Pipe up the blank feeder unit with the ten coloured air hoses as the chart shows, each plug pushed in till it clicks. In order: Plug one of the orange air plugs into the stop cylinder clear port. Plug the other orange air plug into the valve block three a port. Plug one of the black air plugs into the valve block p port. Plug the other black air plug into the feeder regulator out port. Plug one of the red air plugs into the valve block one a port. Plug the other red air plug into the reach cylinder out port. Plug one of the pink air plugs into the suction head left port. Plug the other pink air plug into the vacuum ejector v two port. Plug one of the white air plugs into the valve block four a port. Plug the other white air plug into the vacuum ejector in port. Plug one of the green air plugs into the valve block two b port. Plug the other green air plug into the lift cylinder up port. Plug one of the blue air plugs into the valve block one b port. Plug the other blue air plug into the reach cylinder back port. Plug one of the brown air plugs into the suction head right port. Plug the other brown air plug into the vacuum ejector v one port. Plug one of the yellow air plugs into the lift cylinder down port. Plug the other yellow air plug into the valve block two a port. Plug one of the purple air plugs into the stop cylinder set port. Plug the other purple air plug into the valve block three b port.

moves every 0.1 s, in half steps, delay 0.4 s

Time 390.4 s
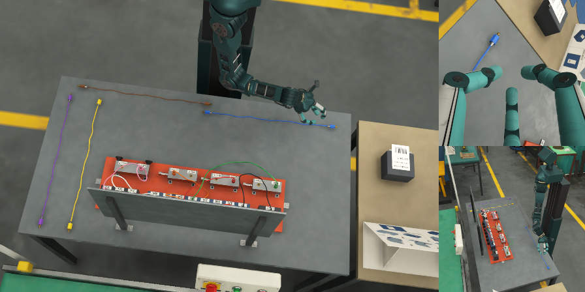C568 R624960472571567479506465407031t500476653i520512652m480512653e530932502

R511520497
hold
hold
R500500500
R503500499
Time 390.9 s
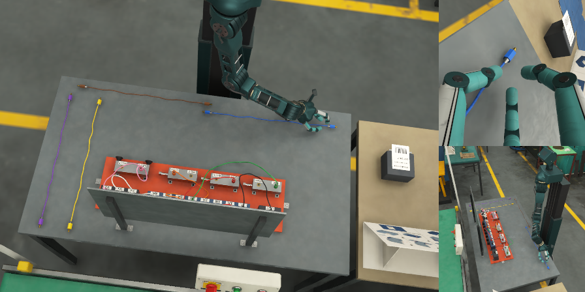C568 R632977472578561486514461409031t500476653i520512652m480512653e534931499

R520502502500496500500
R537504504499492502500
R546506503499490502500
R546512500499492502500
R534518501500494500500
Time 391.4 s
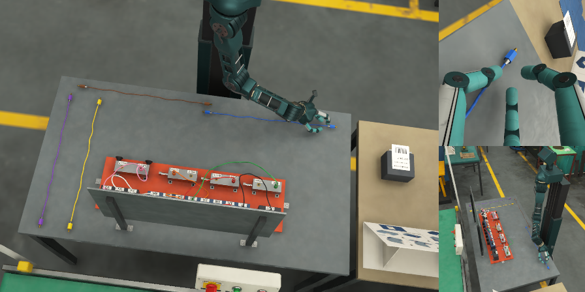C568 R633977472578561486515461409031t500476653i520512652m480512653e535931498

R521520500
R512516500
R507512499
hold
hold
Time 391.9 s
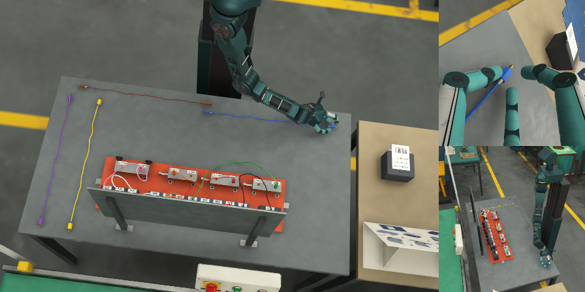C568 R643980473578562491521460411031t500476653i520512652m480512653e545928494

R500504500t500502500i498499500m503498500
Rt500504500i496498500m505497500
Rt500504500
Rt500504501i496498500m505497500
Rt500504501i496498500m505497500
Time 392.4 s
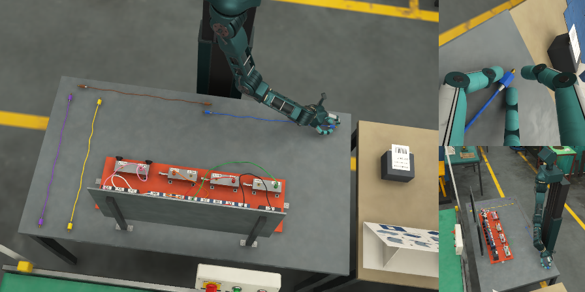C568 R645982473579561491521460411029t500478652i520512652m480512653e546927493

Rt500499500i496498500m501500500
Ri496498500
Ri496498500
Ri496498500
Rt500504499i495497497m507496497
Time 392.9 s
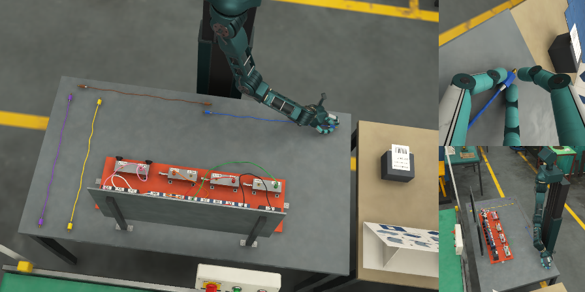C568 R645982473578561491521460411017t500483653i514508652m485509654e546928493

Rt500513494i484491489m519489489
Rt500522488i476486480m528484480
Rt500518490i484491488m522487485
Rt500510495i494497497m515491491
R500504500t500511494i492496495m519489487
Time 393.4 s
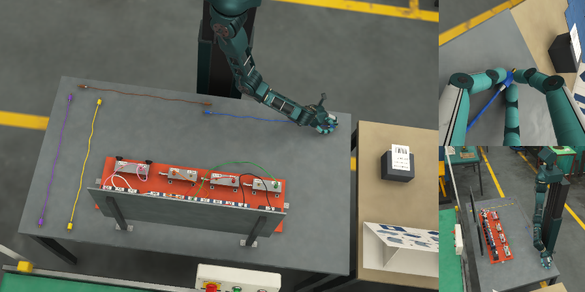C568 R645982473578562491521460411009t500483652i506503649m487507652e546928493

Rt500514492i490494492m521487484
Rt500516491i487493490m524486482
R500500500t500518489i485491487m527484479
R496486495
R493466492t500516491i487493489m524486482
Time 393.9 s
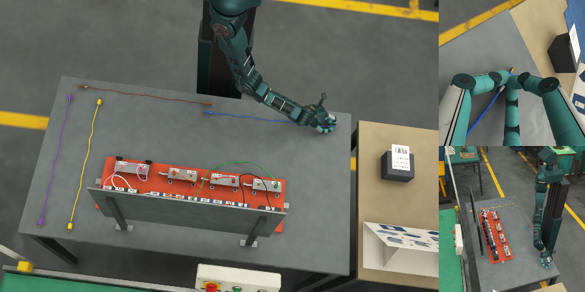C568 R645982473579561491521460411000t500488650i500500645m489506651e546927493

R494442483499500502500t500512494i493496495m519489487
R495424472
R502412460495496509500t500513493i491495493m521488485
R508406449492492514500t500516491i488493491m523487483
R513404443489490519500t500518489i486492488m526485479
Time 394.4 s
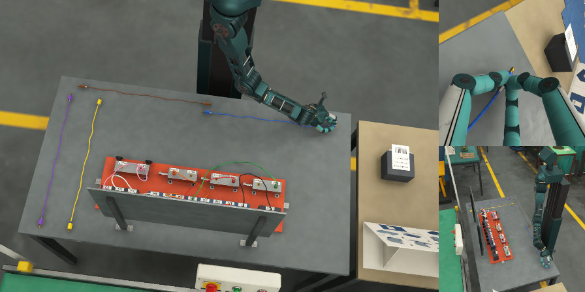C568 R644975471578562491521460411000t500488650i500500645m489506651e545928493

R511408440489490519500t500519488i485491487m527484478
R495418440482498508500
R474430444474504493500t500516490i487493489m524486481
R450446454469506485500t500517490i486492489m526485480
R434460459465506485500t500519489i485491487m527484478
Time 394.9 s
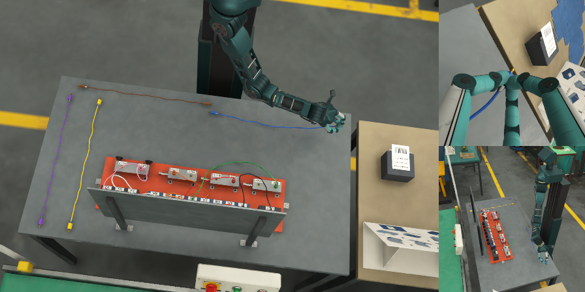C568 R645951458570571491532458415000t500488650i499500645m489506651e557921483

R421474465463506489500
R415486469463504493500
R413494472463502500500
R415496476462502506500
R418498479462500511500
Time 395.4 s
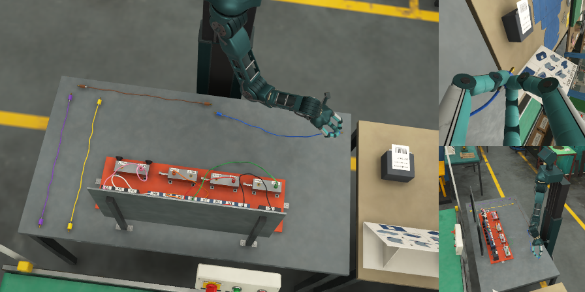C568 R631937445576558470524433430000t500488650i499500645m489506651e547925486

R424498481463500514500
R427498483465500517500
R432498483468500521500
R435500482469500522500
R439500482469500524500
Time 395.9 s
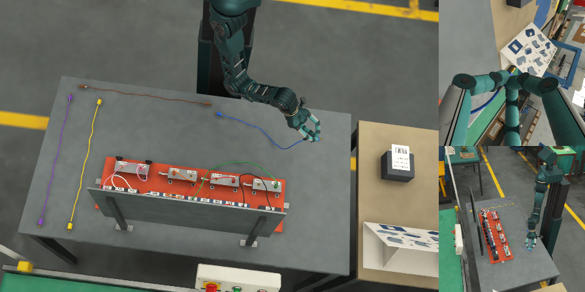C568 R608936438573548451528414457000t500488650i499500645m489506651e533931495

R441498483471500527500t500516490i488493490m525486481
R443496487473500528500t500517490i486492489m526485480
R443496487476500530500t500519489i485491487m527484478
R446498486478500531500t500516490i488493489m525486481
R447498484482502533500t500513493i491495493m521488485
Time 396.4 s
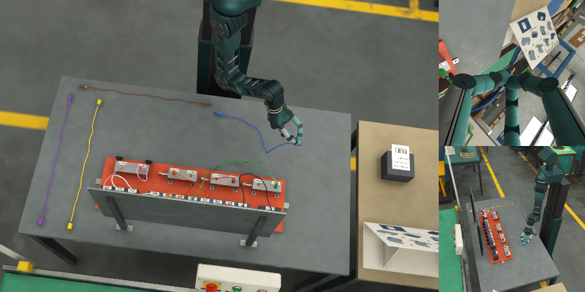C568 R591935433563547438547413482000t500488650i499500645m489506651e525933502

R447498484482502536500t500515491i489494491m523487482
R447496484484502537500t500518490i486492489m526485480
R446498482487504536500t500519489i485491487m527484478
R445498479490504535500
R445498476493504537500
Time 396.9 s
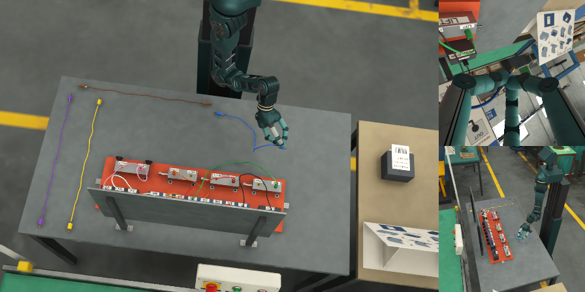C568 R575935429549551429571429498000t500488650i499500645m489506651e522933506

R444498473495504538500
R446500470499506538500
R445500463504508539500
R446498456506510538500
R449500449510510535500
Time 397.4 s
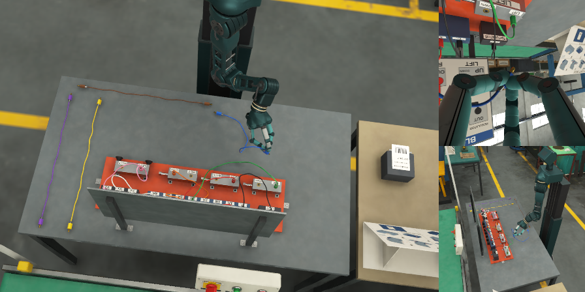C568 R560934423529558424590457502000t500488650i499500645m489506651e522933505

R452502442514512533500
R457502433519512531500
R458502427522514531500
R455504425524516527500
R452506425521516523500
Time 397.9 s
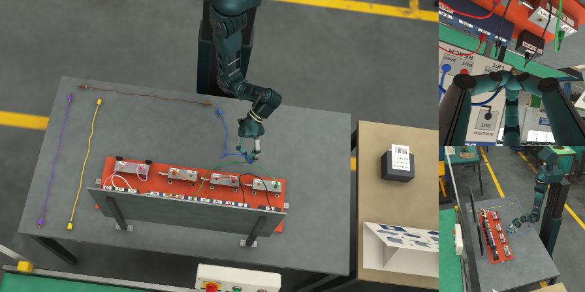C568 R545935411501569428599490492000t500488650i499500645m489506651e530931494

R439510429512508523500
R426518436503500523500
R429540447496496519500
R444564457492494514500
R467578468
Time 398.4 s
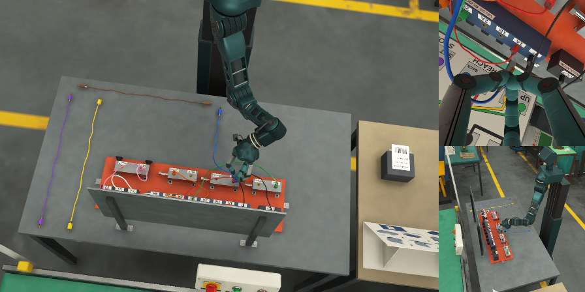C568 R531937391475579443597517481000t500488650i499500645m489506651e536924474

R489578475
R502562485
R503544495
R501524498
Rt500515492i490494492m522487484
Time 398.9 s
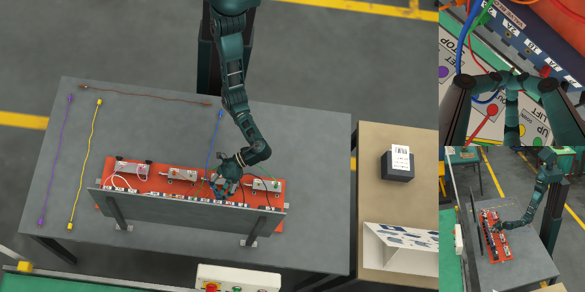C568 R518952380469574441595526483000t500488650i499500645m489506651e532925473

Rt500513493i492495494m520488486
hold
hold
R500504500497496496500
R500506500497494494500
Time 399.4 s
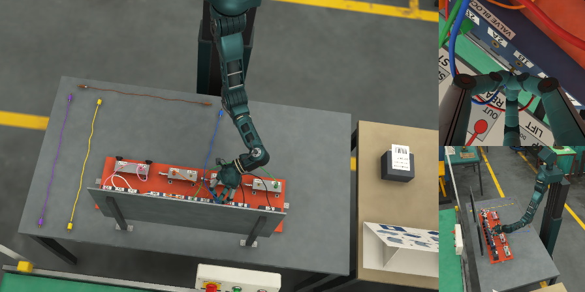C568 R518958379469574440595526483000t500488650i499500645m489506651e532925473

R500508500497494494500
R500506500497494496500
R498508499499496497500
R498508499
R500508500
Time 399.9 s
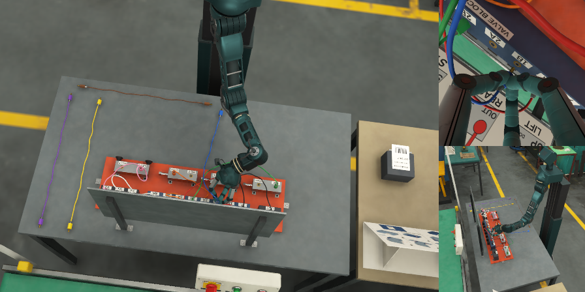C568 R519960379474574438596522486000t500488650i499500645m489506651e530926475

R500508500
R500506500
R500504500
hold
hold
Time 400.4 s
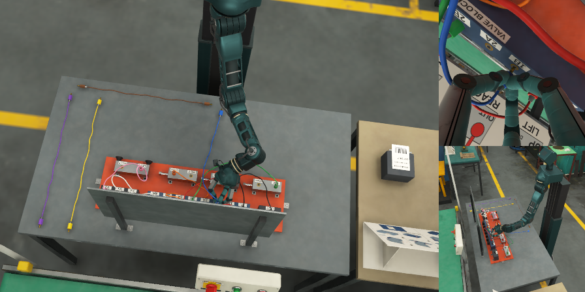C568 R519962379476574437597521488000t500488650i499500645m489506651e530926476

hold
R500506500
R500508500
R500510500t500514493i490494493m522487485
R498512499t500517491i488493490m525486482
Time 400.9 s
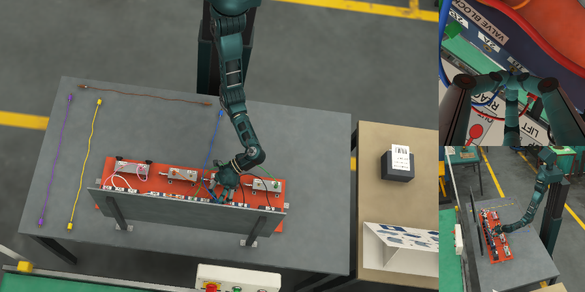C568 R519962379476574437597521488000t500488650i499500645m489506651e530926476

R498512499t500519489i485491488m527484479
Rt500520488i484491486m528484477
R498502499
R500500500
R500498500
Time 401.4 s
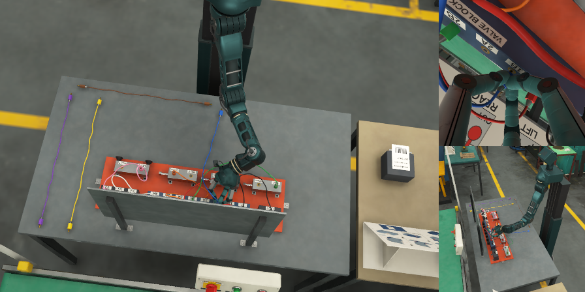C568 R519964379476574437597521488000t500488650i499500645m489506651e530926476

hold
Rt500515492i490494492m523487484
Rt500513493i492495494m520488486
hold
hold
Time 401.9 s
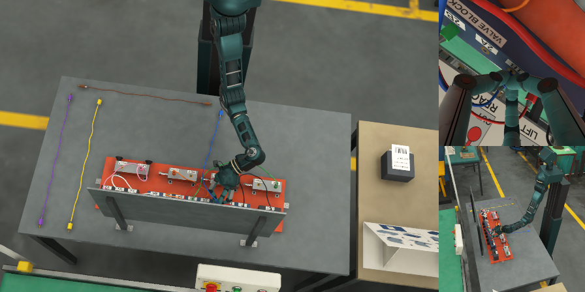C568 R519964379476574437597521488000t500488650i499499645m489506651e530926476

hold
Rt500507497i495497497m511494494
R500500500t500500499i499500500m501500500
Rt500499500i501500500m499500500
Rt500498500i502501500m499501500
Rt500494501i512507504m495503500
Ri515508505m495503500
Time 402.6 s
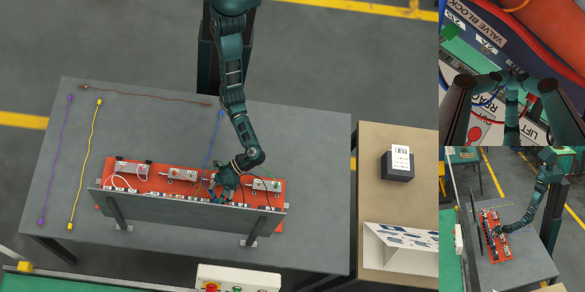C568 R519963379476574437597521488001t500487651i499500646m489506652e530926476

Rt500496501
Rt500498501i508505503m497502500
R500498500i505503502
R500496500i506503503
R498496499505502498500i506504503
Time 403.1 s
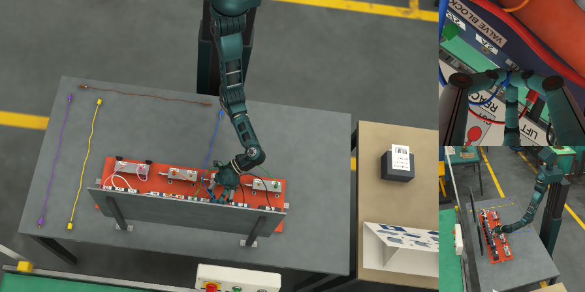C568 R519964379476574437597521488016t500481652i510506649m484509652e530926476

R498496495515504497500
R496496491524506495500i505503502
R495496488529506493500i505503502
R495496488532508492500
R495496488530508491500
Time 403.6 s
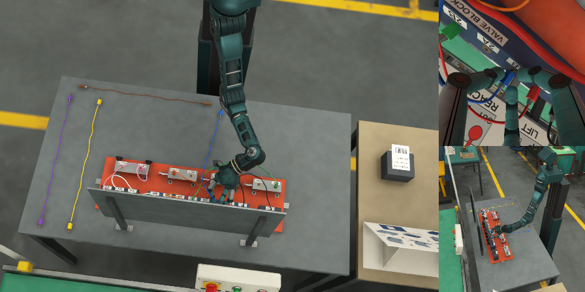C568 R518963379476576440597521487023t500479652i516509652m482510652e530925473

R495496488527506492500i500500499m500500501
R496496491524504495500i498499499
R497496494515504497500
hold
hold
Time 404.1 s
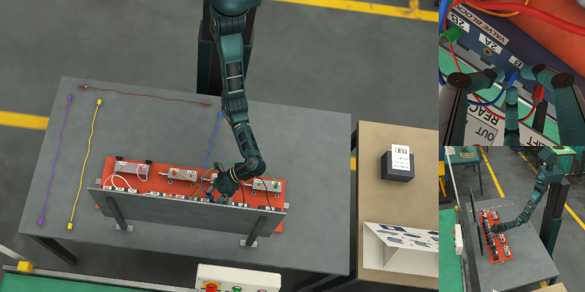C568 R517962376478590463597518486026t500479652i520512653m482510652e531916458

hold
Rt500505500i496498500m505497500
hold
R500500500t500505500i496497500m505497499
Rt500505500i496497500m506497499
